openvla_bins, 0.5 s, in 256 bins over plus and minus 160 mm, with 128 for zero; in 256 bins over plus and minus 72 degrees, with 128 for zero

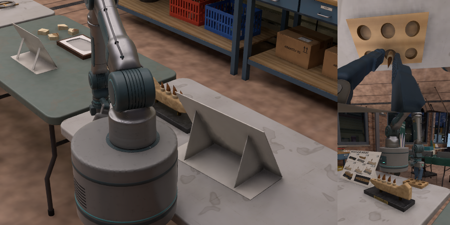R -269 87 2282, -1 87 49, 33 46 -82, 23. Base. Camera 1229, 0 -87 -49

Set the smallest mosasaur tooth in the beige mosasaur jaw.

128 130 129 128 129 128 0 128 128 128
